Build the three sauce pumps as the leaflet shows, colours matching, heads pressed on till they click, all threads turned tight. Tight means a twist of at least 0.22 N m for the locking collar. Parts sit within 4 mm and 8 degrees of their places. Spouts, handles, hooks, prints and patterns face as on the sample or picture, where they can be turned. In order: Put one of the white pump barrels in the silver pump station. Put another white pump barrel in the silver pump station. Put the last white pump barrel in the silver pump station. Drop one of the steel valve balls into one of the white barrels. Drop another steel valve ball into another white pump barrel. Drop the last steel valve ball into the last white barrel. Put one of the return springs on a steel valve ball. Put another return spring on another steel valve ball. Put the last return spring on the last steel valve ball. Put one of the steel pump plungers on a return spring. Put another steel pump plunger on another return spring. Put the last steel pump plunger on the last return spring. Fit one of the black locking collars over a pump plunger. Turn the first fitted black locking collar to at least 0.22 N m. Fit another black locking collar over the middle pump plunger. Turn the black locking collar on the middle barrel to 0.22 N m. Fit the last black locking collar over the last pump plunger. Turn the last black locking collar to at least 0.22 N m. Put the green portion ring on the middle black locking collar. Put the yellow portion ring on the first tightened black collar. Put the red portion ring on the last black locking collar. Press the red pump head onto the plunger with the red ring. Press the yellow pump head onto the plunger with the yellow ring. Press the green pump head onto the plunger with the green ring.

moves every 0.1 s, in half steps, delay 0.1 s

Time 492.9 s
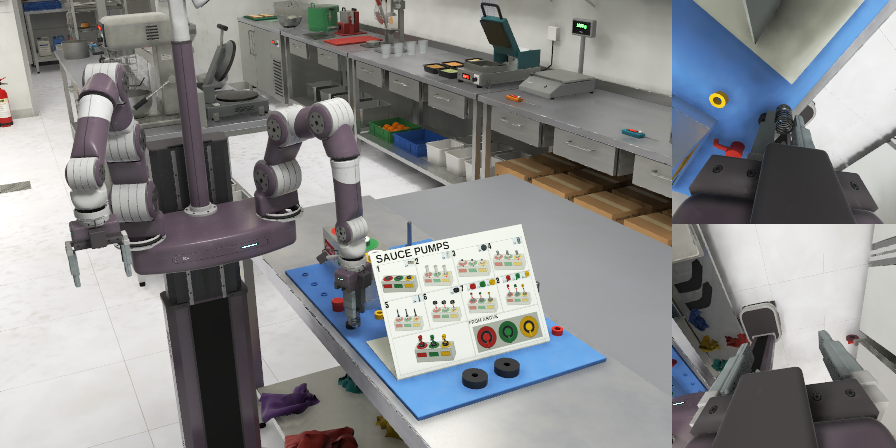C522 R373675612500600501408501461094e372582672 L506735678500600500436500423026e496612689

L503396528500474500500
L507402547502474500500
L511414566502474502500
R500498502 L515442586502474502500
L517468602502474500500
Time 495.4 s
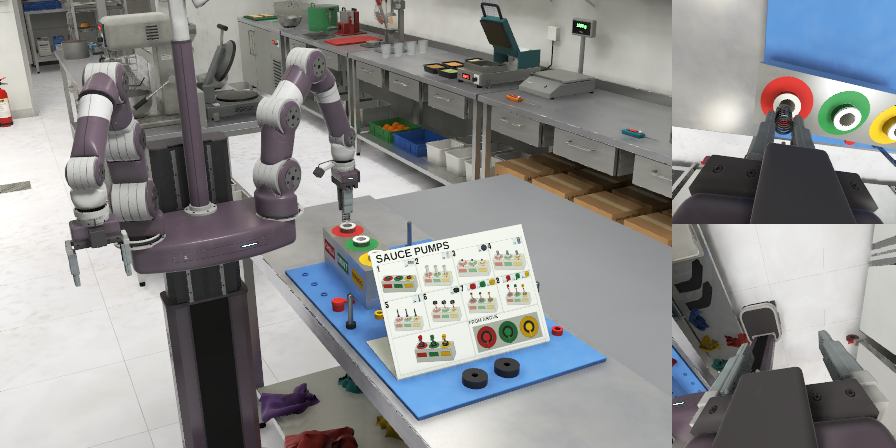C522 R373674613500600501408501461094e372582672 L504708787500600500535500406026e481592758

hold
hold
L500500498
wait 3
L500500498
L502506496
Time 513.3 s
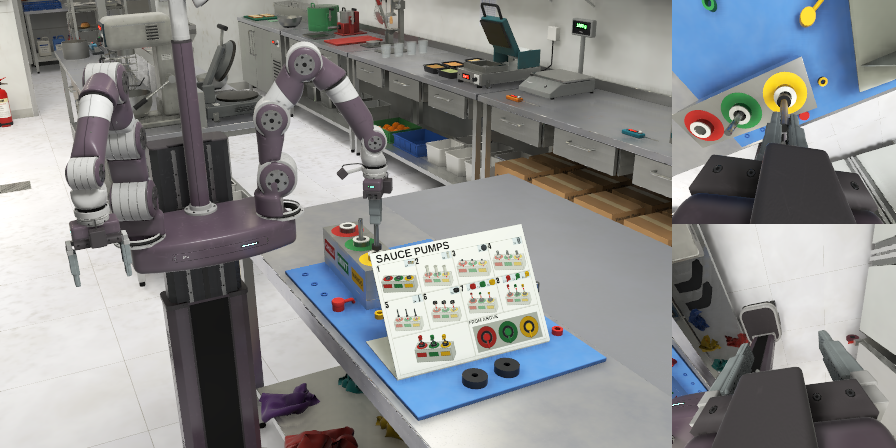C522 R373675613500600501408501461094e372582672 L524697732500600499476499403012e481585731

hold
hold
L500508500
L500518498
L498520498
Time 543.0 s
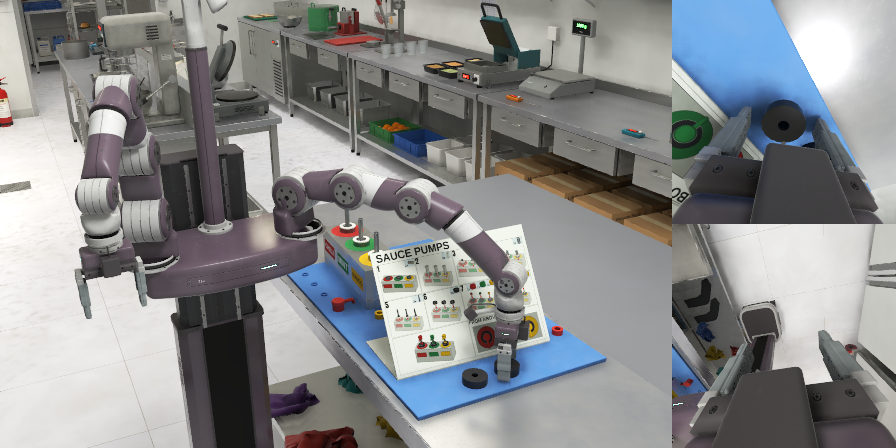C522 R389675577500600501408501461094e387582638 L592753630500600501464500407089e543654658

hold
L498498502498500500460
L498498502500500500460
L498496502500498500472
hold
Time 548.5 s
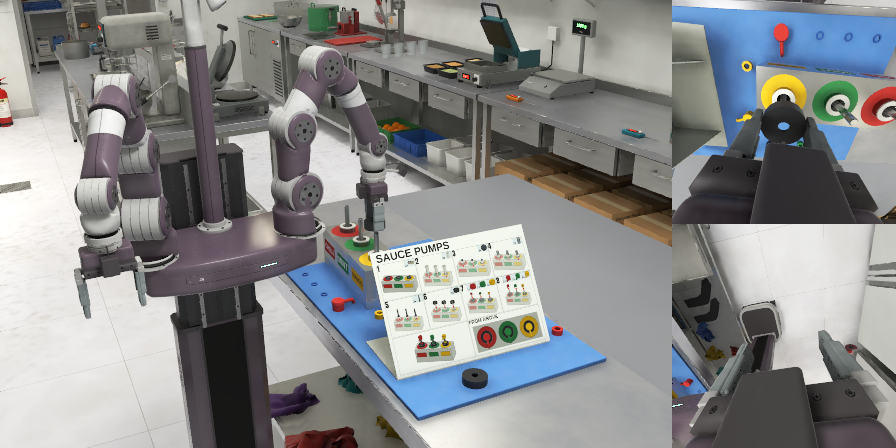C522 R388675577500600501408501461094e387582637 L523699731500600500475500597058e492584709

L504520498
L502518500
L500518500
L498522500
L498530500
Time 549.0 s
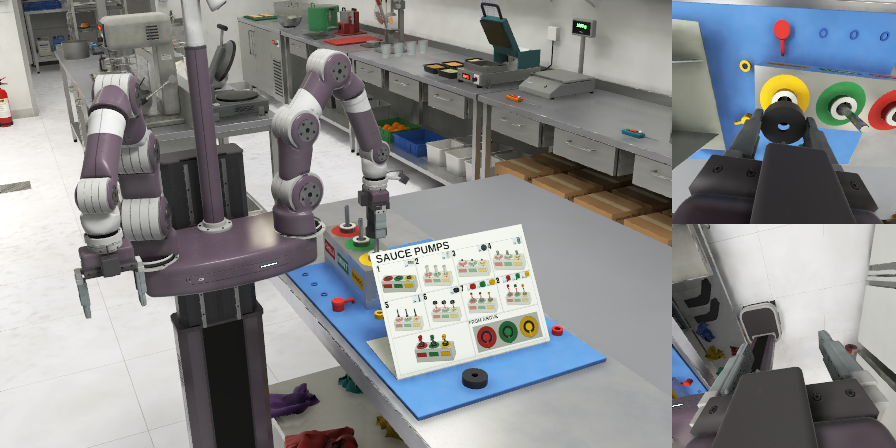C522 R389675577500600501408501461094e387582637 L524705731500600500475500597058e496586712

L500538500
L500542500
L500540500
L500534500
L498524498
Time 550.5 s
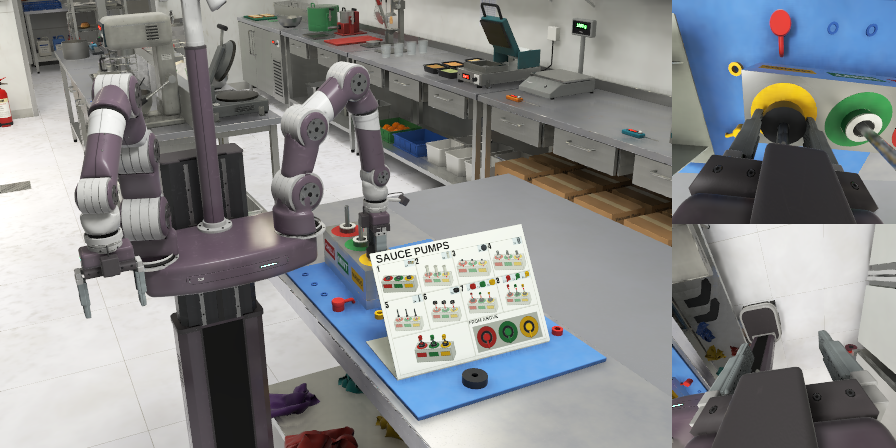C522 R389674577500600501408501461094e387582637 L524720731499600500475500597058e508596720

L500502500500544498500
L500502500502584500500
L500502500502602500500
L500502500502606500500
L500502500502606500500
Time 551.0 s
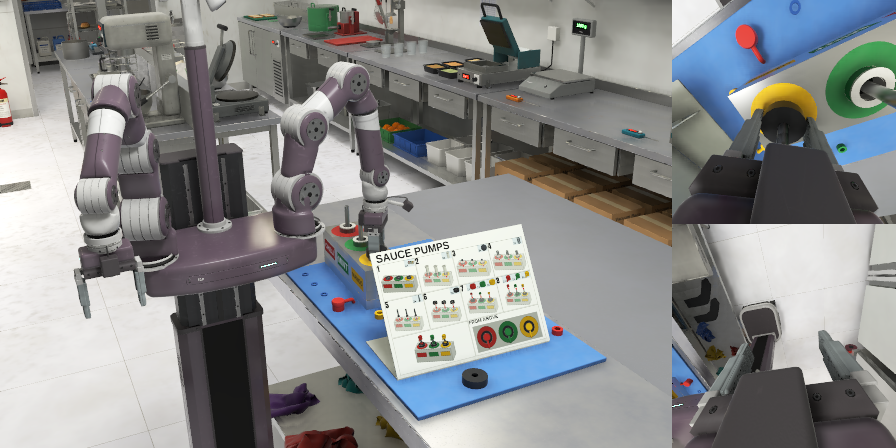C522 R388675578500600501408501461094e387582637 L524720731500600500535500594058e508596720

L500502500502606500500
L500502502502608500500
L500502502502608500500
L500502502502608500500
L500502502500608500500
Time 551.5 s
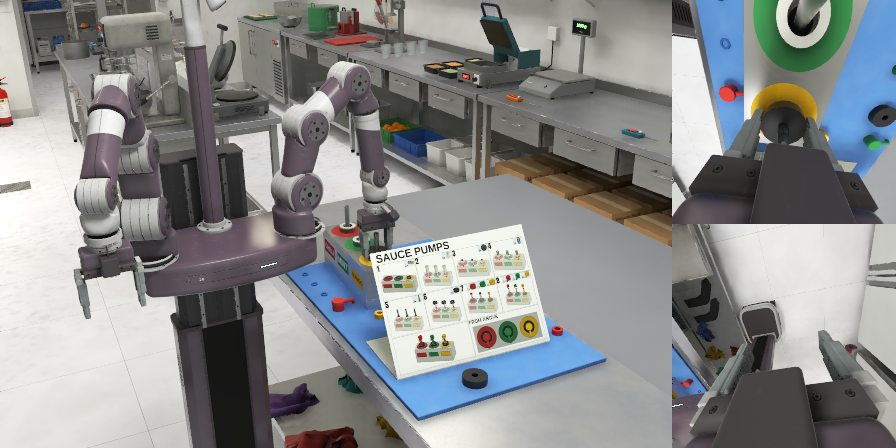C522 R388675577500600501408501461094e387582637 L524721731499600500598501521058e509596721

L502502502500606500500
L502502502502606500500
L502502502500606500500
L502502502500608500500
L502502502502608500500
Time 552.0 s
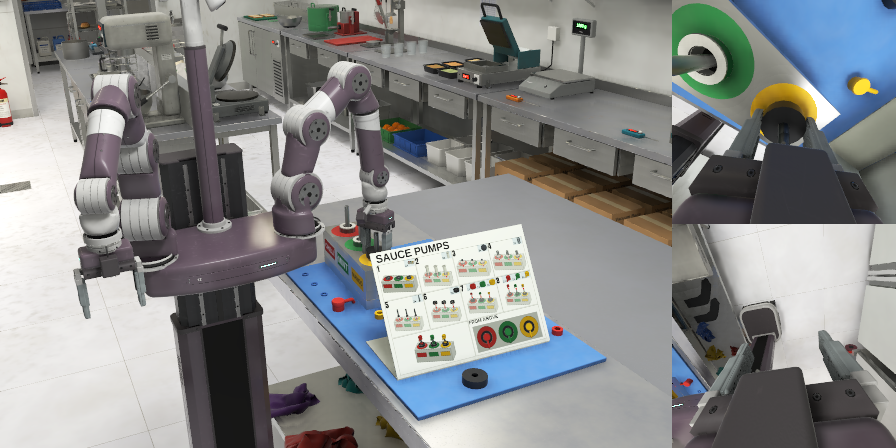C522 R388675577500600501408501461094e387582637 L524721731500600500571500429058e509596721

L502502500502606500500
L502502500502606500500
L502502500502608500500
L502502500502606500500
L502502500502606500500e496504500
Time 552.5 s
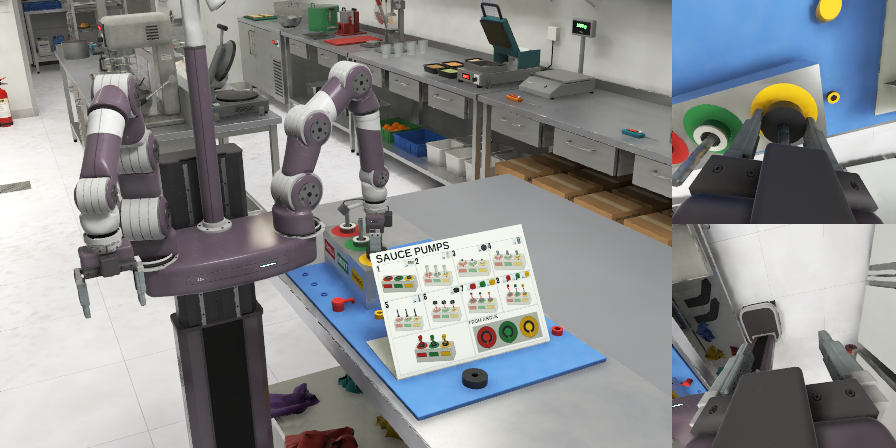C522 R388674578500600501408501461094e387582637 L524721731500600500479500402058e510596722

L502502500502606500500
L502502500502608500500
L502502500502608500500
L502502500502608498500
L502502500502608498500
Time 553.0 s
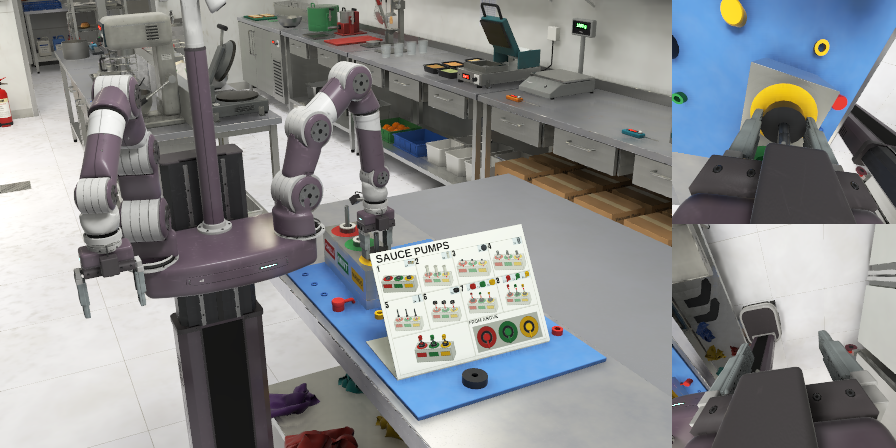C522 R388674578500600501408501461094e387583637 L524721732500600500406499465058e510596722

L502502500502606500500
L500502500500606500500
L500502500500600498500
L500502500500562500500
L500502500500522500500
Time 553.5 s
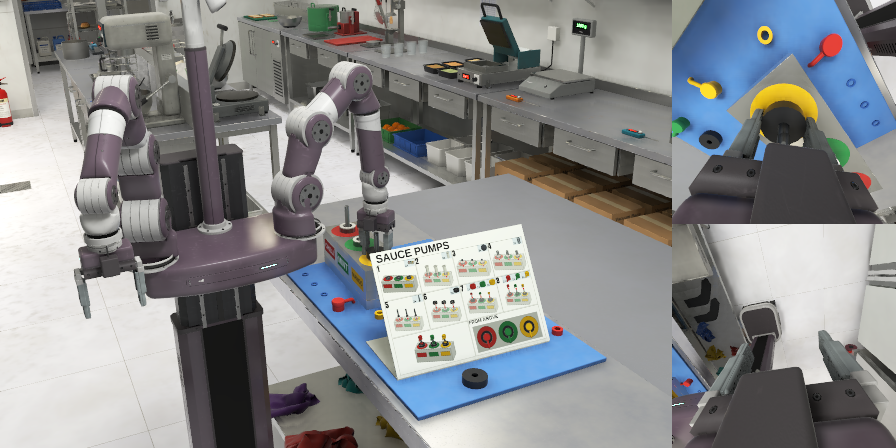C522 R389675577500600501408501461094e387583637 L524721732500600500416500554058e510596722

hold
hold
L500500500
hold
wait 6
L500498500500500500514
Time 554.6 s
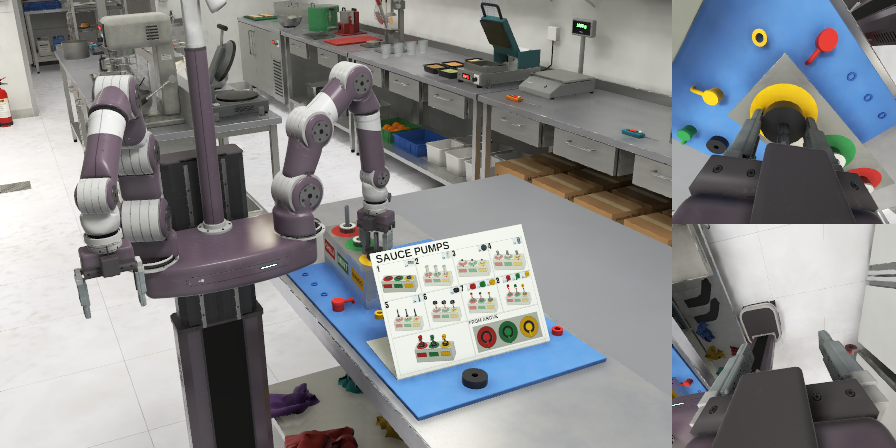C522 R388675577500600501408501461094e387583637 L524721732500600500418500558058e510596722

hold
hold
L498500500500474500500
L498502500500432498500
L500502498500404498500
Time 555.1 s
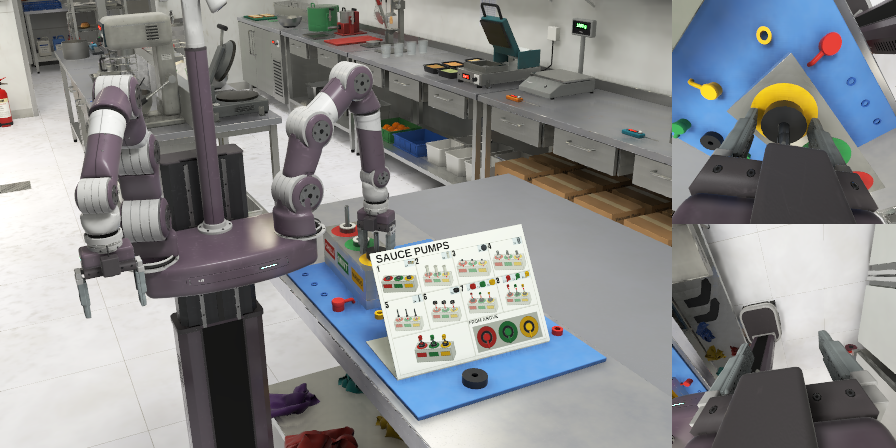C522 R389674578500600501408501461094e387583637 L524721732500600500411500545072e510596722

L500500498500396500500
L498500500500396500500
L498500500500396500500
L500498500498396500500
L500498500498398500500
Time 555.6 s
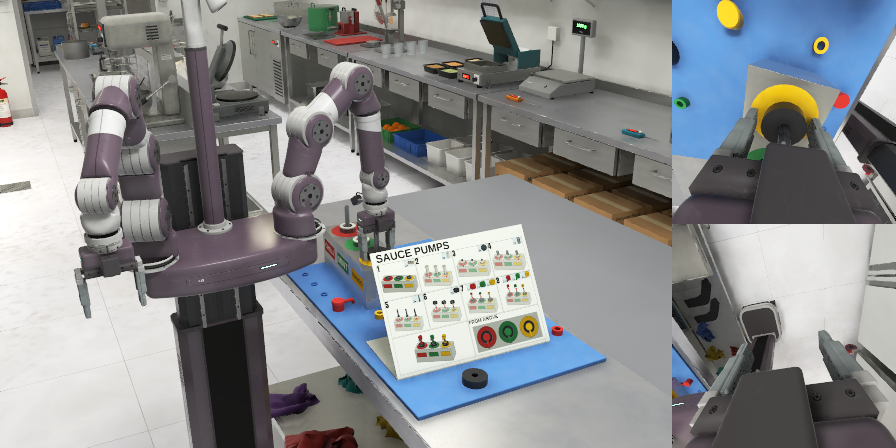C522 R389674577500600501408501461094e387583637 L524722731500600500413500451072e510597722

L498498500500396500500
L498498500500396500500
L500498500500396500500
L500500500500396500500
L498500498500398500500
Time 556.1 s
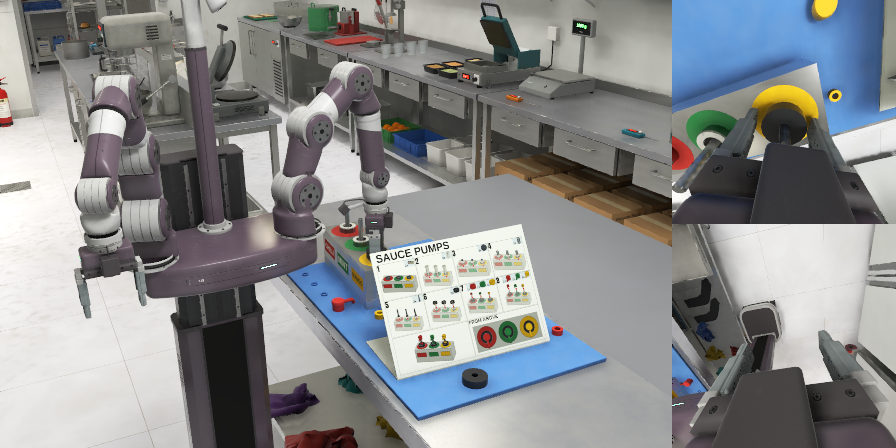C522 R389674577500600501408501461094e387583637 L524721732500600500492500400072e510597722

L498498498500396498500
L500498500500396498500
L500500500498396500500
L498500500498396500500
L498498500500398500500
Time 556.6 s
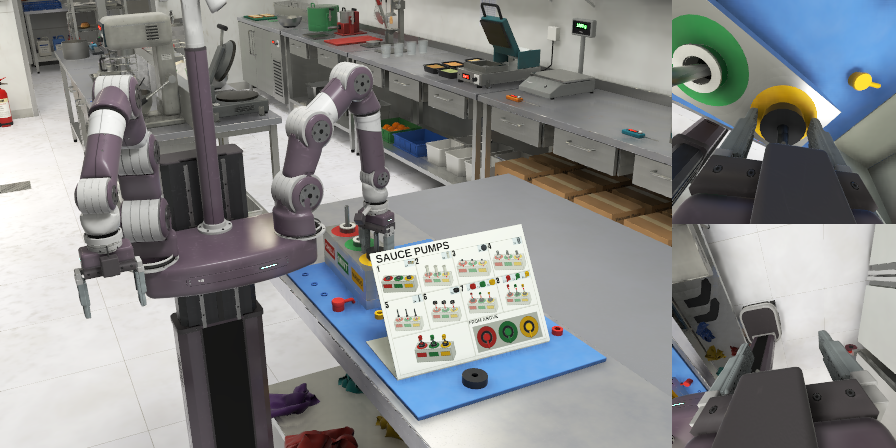C522 R389675577500600501408501461094e387583637 L524722732500600500578500438072e510597722

L498498500500396500500
L498500498500396500500
L498500498500424498500
L500498500500466498500
hold
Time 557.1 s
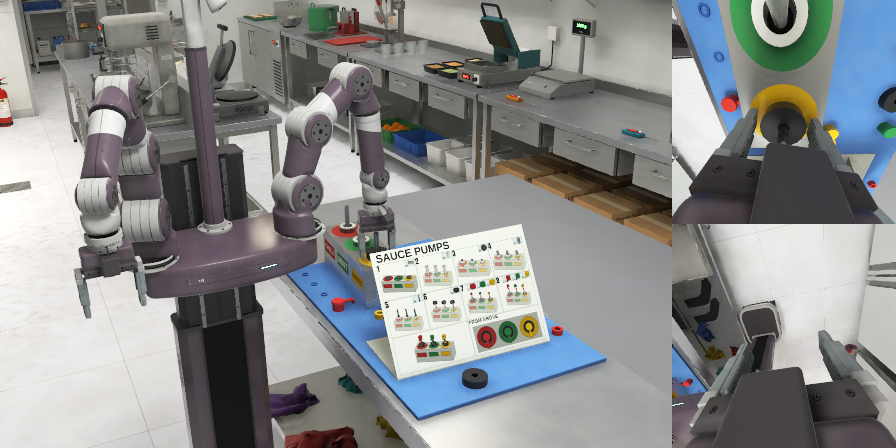C522 R389675577500600501408501461094e387583637 L524722731500600500599500516072e510597722

hold
hold
L500498500500500500478
hold
hold
hold
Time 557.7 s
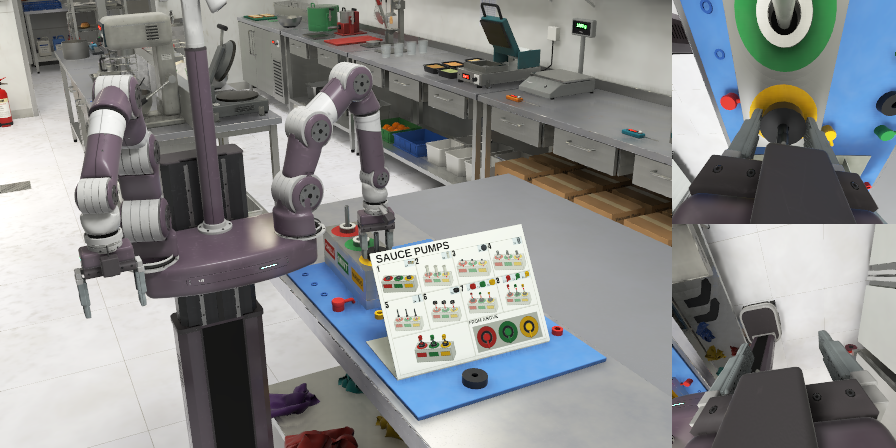C522 R389675577500600501408501461094e387583637 L524722731500600500599500517059e510597722

hold
L500500500500528500500
L500500500500570500500
L500500500500596500500
L500500500500604500500
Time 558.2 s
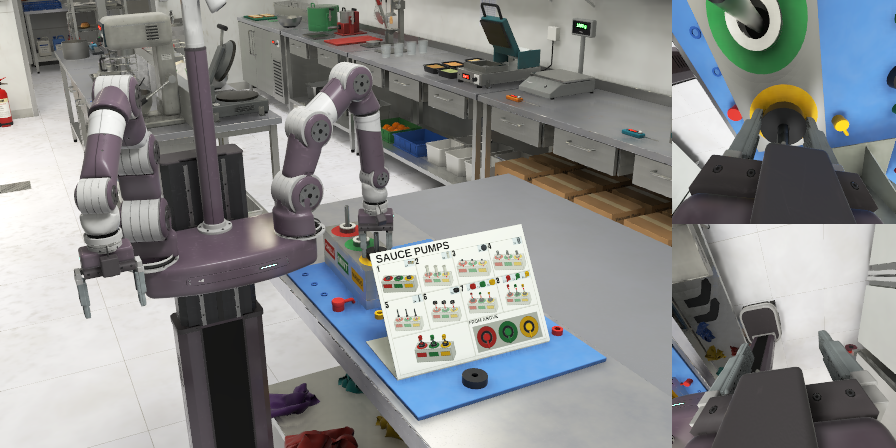C522 R388675577500600501408501461094e387583637 L524722731500600500598500483059e510597722

L500500500502604500500
L500500500502604500500
L500500500502604500500
L500500500502604500500
L500500500502604500500
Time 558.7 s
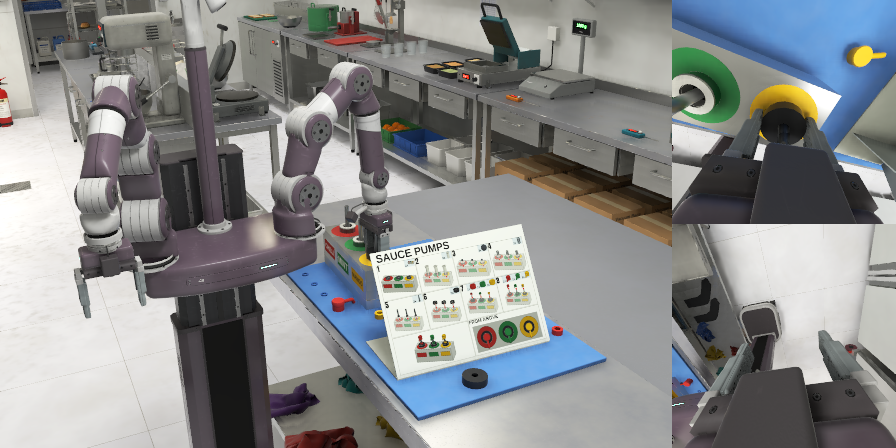C522 R388674578500600501408501461094e387583637 L524722731500600500540500408059e510597722

L500500500502604500500
L500500500502602500500
L500500500502604500500
L500500500502604500500
L500500500502604500500
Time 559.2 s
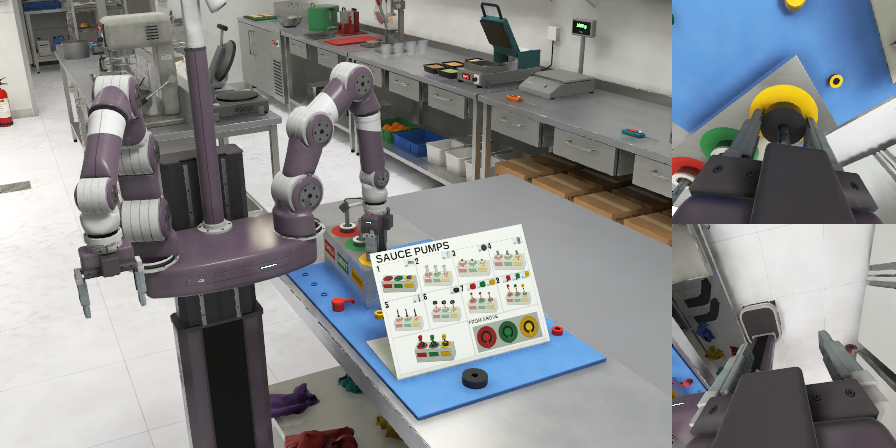C522 R388674578500600501408501461094e387583637 L524722731500600499446499416059e510597722

L500500500502604498500
L500500500502604498500
L500500500502604498500
L500500500502604498500
L502500500502604498500
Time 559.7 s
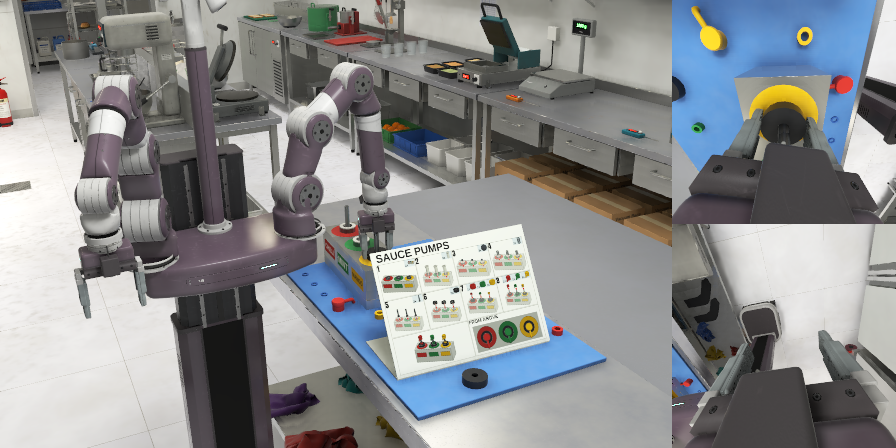C522 R389675577500600501408501461094e387583637 L524722731499600499400499498059e510597722

L502500500500602498500
L502500500500576498500
L502500500500534498500
hold
L502500500500500498500
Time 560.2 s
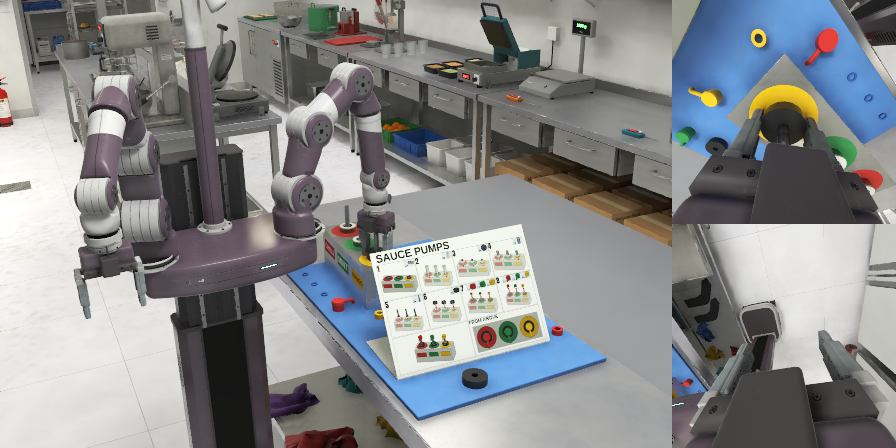C522 R388675577500600501408501461094e387583637 L524722731499600500419500558059e510597722

hold
L502500500500500498513
hold
hold
L498498500500472500500
L498498500500430500500
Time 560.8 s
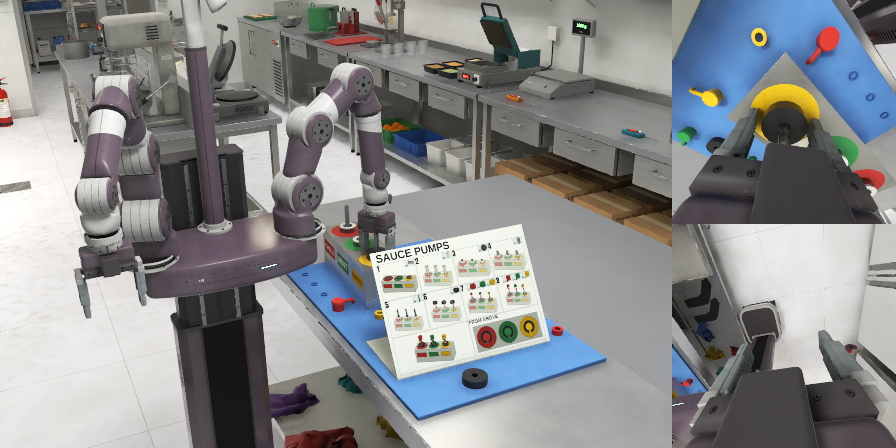C522 R389674578500600501408501461094e387583637 L524722732500600500419500558072e510597722

L498498500500404498500
L498498498500396498500
L498498498500396500500
L500500500500396500500
L500500500498396500500
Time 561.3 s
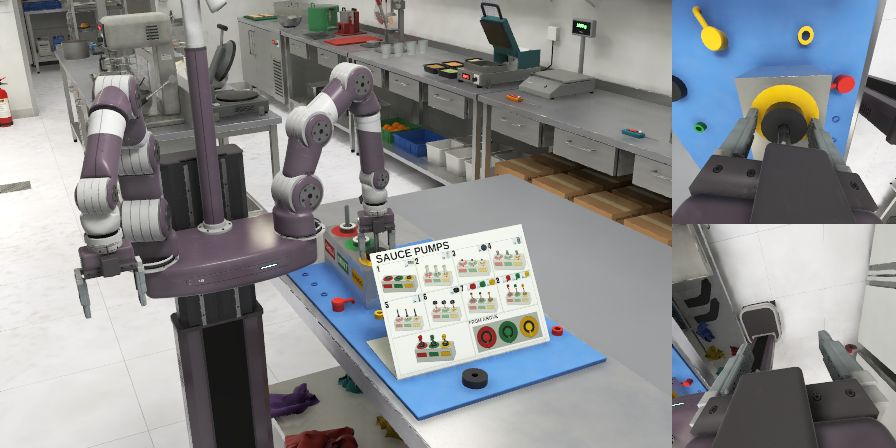C522 R389675577500600501408501461094e387583637 L524722731500600500402500479072e510597722

L500498500498396500500
L498498500500396500500
L498500500500398500500
L498500500500396500500
L500498500500396500500
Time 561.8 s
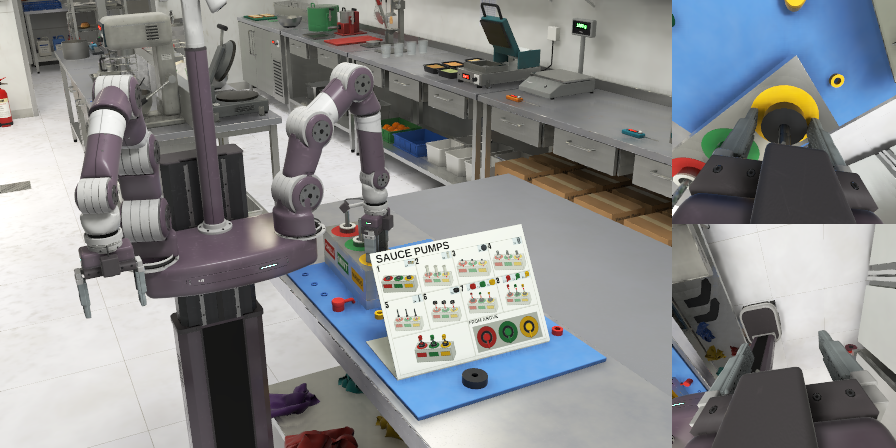C522 R389675578500600501408501461094e387583637 L524722732500600500463500407072e510597722

L500498498500396498500e504498500
L498498498500396498500
L498500500498396500500
L500500500498396500500
L500498500500396500500
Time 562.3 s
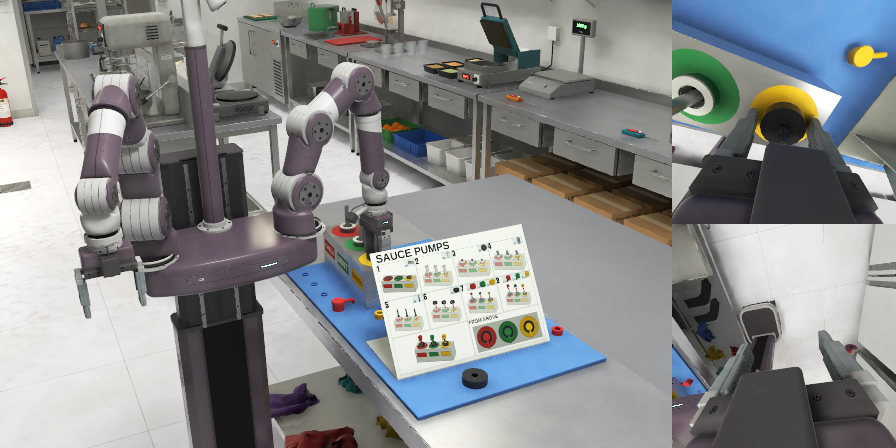C522 R389675577500600501408501461094e387582637 L524722731500600500557500418072e511597722

L498498500500398500500
L498498500500424498500
L500498500500466498500
L500498500500492500500
hold
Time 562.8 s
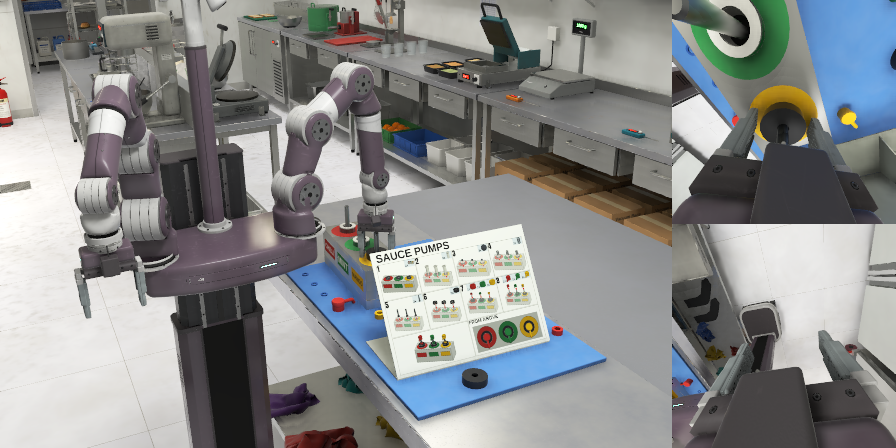C522 R389675577500600501408501461094e387582637 L524722732500600500597500478072e511597722

hold
L498500498500500500478
hold
hold
hold
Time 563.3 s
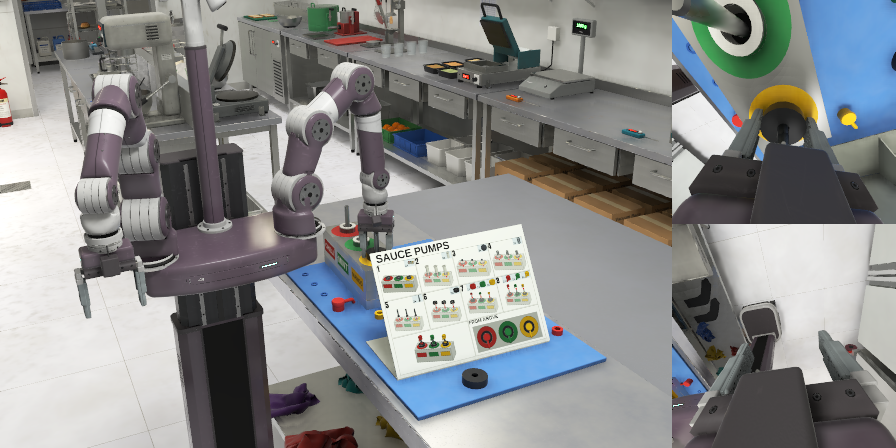C522 R389675578500600501408501461094e387582637 L524722731500600500598500478058e511597722

hold
L502498500500526500500
L502498500500566500500
L502498500500588500500
L502500500500596500500
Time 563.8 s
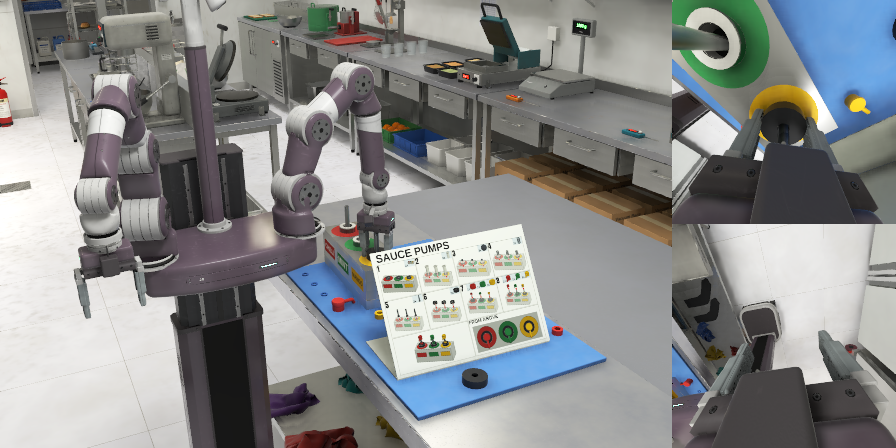C522 R388675578500600501408501461094e387582637 L524722731500600500586500449058e511597722

L502500500500596500500
L502500500500596500500
L502500500500598500500
L502498500502598500500
L502500500502596500500
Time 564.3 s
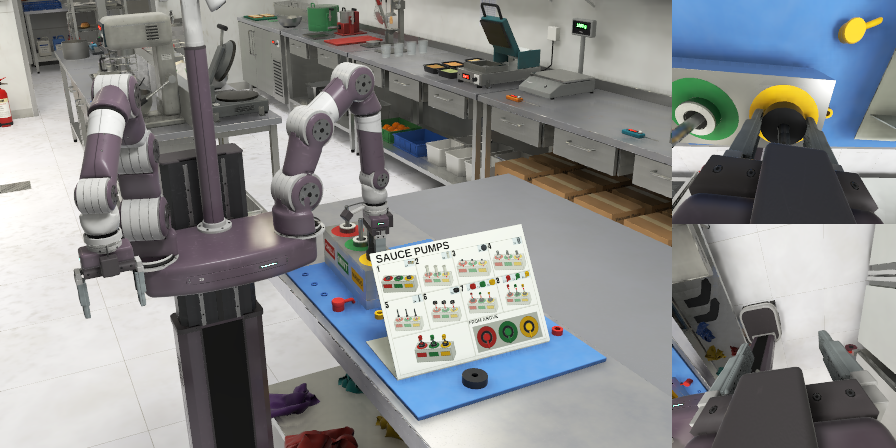C522 R388675578500600501408501461094e387582637 L524722731500600500513500401058e511597723

L502500500502596500500
L502500500502598500500
L502500500502596500500
L502500500502596500500e496498498
L502498500502598498500
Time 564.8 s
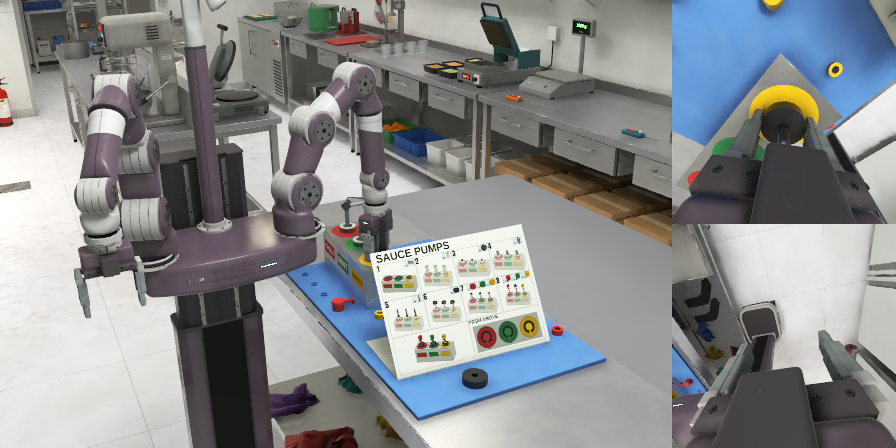C522 R388675578500600501408501461094e387582637 L524723731500600500430499428058e512597723

L502498500500598498500
L502498500500596498500
L502498500502584498500
L500498500502566498500
L500498500500550498500
